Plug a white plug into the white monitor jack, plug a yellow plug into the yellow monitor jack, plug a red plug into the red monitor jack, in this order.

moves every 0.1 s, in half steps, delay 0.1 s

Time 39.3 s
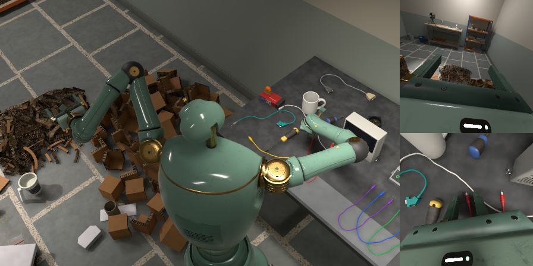C551 R594895561521586547591499459032e610817475 L326786532438507578578503562110e405762542

hold
hold
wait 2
R502510499500498500494
R502522499500498500487
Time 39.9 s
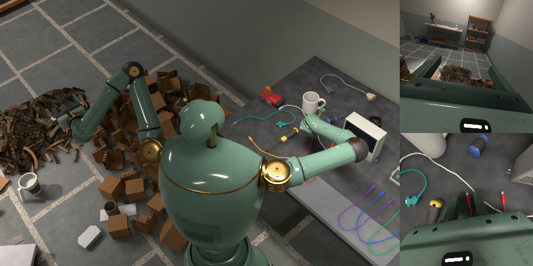C551 R594895561521586547591500460030e610817475 L326786532438507578578503562110e405762542

R501532502
R501536502501498502500
R502534499e496510508
R500524497e496506508
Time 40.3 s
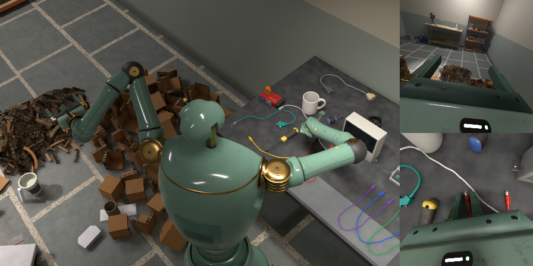C551 R594903561520586547592500461019e610820476 L326786532438507578578503562110e405762542

R500510500
hold
hold
R499500498500500500481
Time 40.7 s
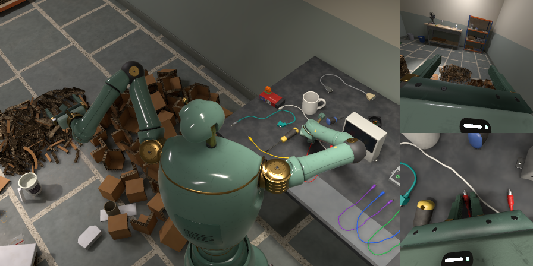C551 R594905561520586548592500461019e609821477 L326786532438507578578503562110e405762542

hold
hold
hold
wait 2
R500488500
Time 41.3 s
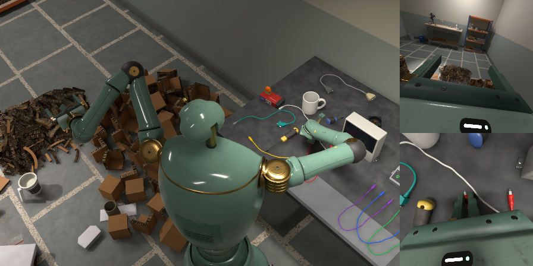C551 R594905561520586548592500461009e609821477 L326786532438507578578503562110e405762542

R500474500
R502452499
R504434495500502500500
R515430481500506500500
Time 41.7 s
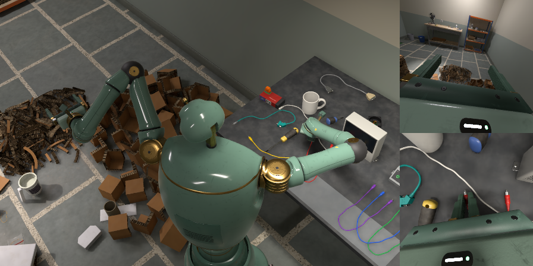C551 R594900561520586548592500461009e610819476 L326786532438507578578503562110e405762542

R535434463498512501500
R556458441498518501500
R571484425500524500500
R579498416500528500500
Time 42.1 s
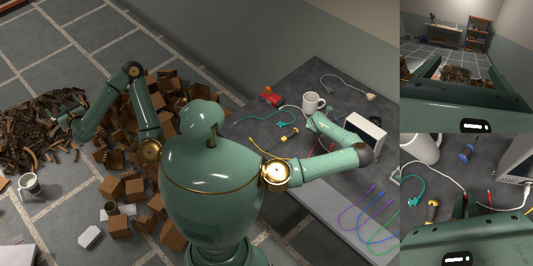C551 R601887554523586546589501454009e613814465 L326786532438507578578503562110e405762542

R578500414500528500500
R576500415499526498500
R576502418497526500500
R572504423498526501500
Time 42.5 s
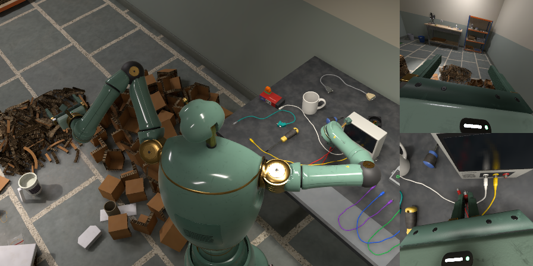C551 R618887536532586541578501437009e614817446 L326786532438507578578503562110e405762542

R566508431500524500500
R554520453499516498500
R541532478499510498500
R528538496
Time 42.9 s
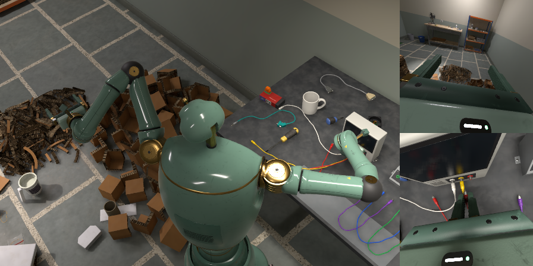C551 R632889522538586534567500426009e612819434 L326786532438507578578503562110e405762542

R516536505
R508524504
R503512500
R500504500
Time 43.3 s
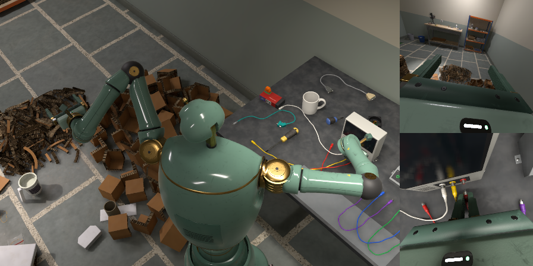C551 R637896522539586533565500424009e613820437 L326786532438507578578503562110e405762542

hold
hold
hold
hold
R505500506502500499500
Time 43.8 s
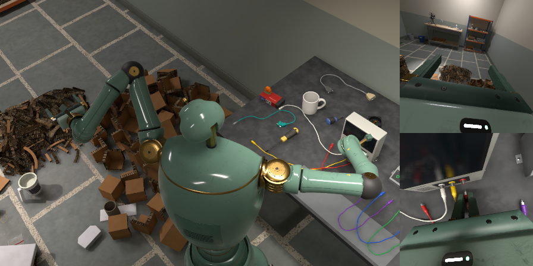C551 R637897523539586533565500424009e613820438 L326786532438507578578503562110e405762542

R511500511
R513500513
R513498510502500499500
R512498509
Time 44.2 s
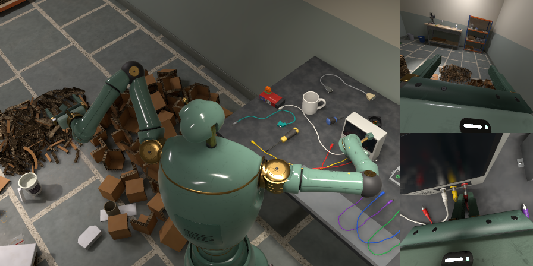C551 R639897525539586534565500424009e613820440 L326786532438507578578503562110e405762542

R512498509
R509498508504500495500
R510500510505500494500
R509498508502498499500
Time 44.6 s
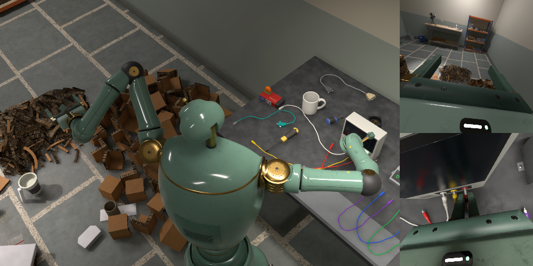C551 R640897526541585534565500424009e613820441 L326786532438507578578503562110e405762542

R512496509496498505500
R513498510498500501500
R514498512505500494500
R514498512
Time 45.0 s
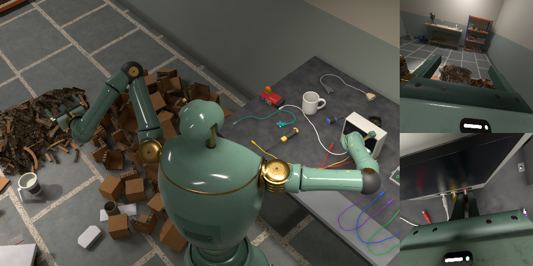C551 R641897527539586533565500424009e614820442 L326786532438507578578503562110e405762542

R511498511
hold
hold
R508498507503500498500
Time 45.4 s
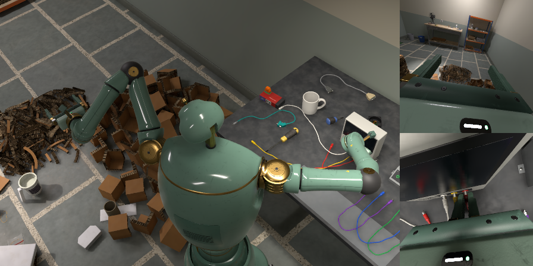C551 R641897527539586534565500424009e614820443 L326786532438507578578503562110e405762542

R502498503502500499500
hold
hold
R502498503
hold
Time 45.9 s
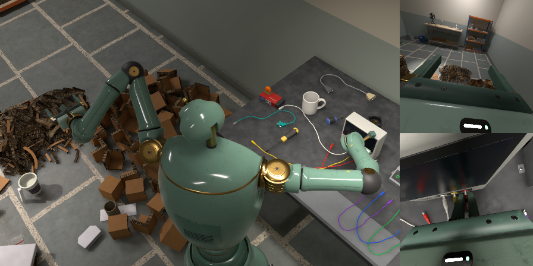C551 R641897527539586533565500424009e614820442 L326786532438507578578503562110e405762542

hold
R498498501
R497498500
R496498498
hold
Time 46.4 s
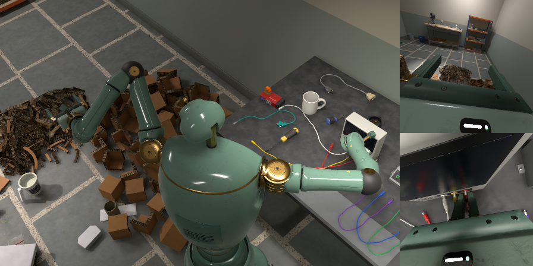C551 R641897527540585534565500424009e614820442 L326786532438507578578503562110e405762542

hold
R496498498500500500510
R496498498500500500508
hold
hold
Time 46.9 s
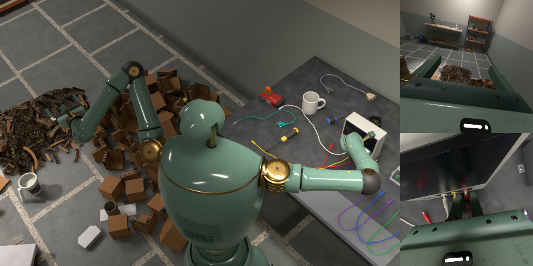C551 R641897527540585534565500424019e613820442 L326786532438507578578503562110e405762542

R499494498
R498484497
R494470492
R487454487
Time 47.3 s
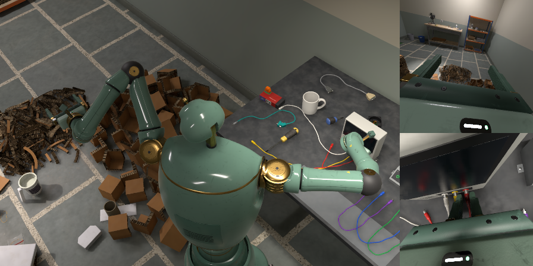C551 R641895526540585534565500424017e613819440 L326786532438507578578503562110e405762542

R480442475501500502504
R477440457
R473440442498498501506e477512429
R467436429e469522415
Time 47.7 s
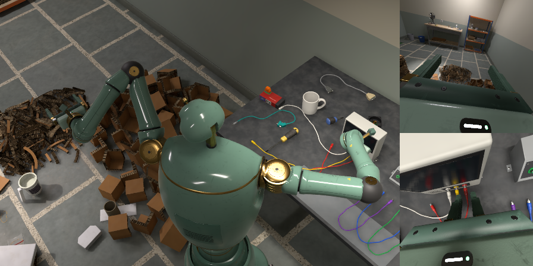C551 R637884521540585535565501424021e612819431 L326786532438507578578503562110e405762542

R469442428500500500503e466526420
R472450435
R479464450498500501500
R487478467
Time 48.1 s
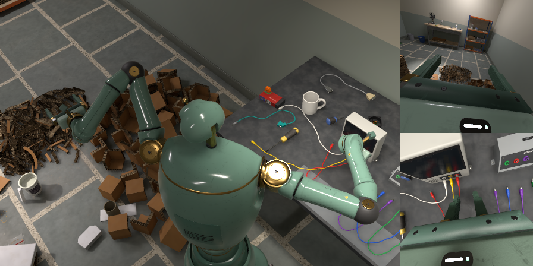C551 R631872506540585535565500424030e605824414 L326786532438507578578503562110e405762542

R494488482
R497494492
hold
hold
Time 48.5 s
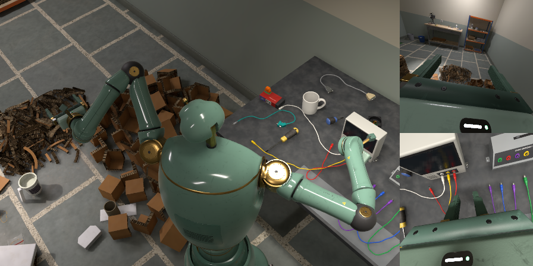C551 R629868502540585534565500424030e602825410 L326786532438507578578503562110e405762542

hold
hold
hold
hold
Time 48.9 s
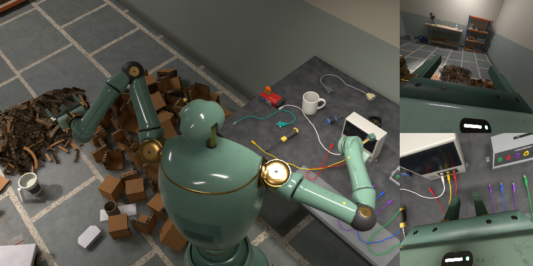C551 R629868502539585534565500424030e602824410 L326786532438507578578503562110e405762542

hold
hold
hold
hold
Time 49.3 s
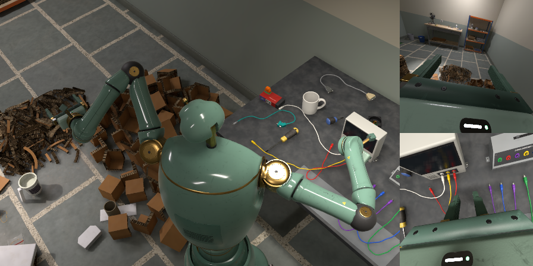C551 R629868502539585534565500424030e602824410 L326786532438507578578503562110e405762542

done
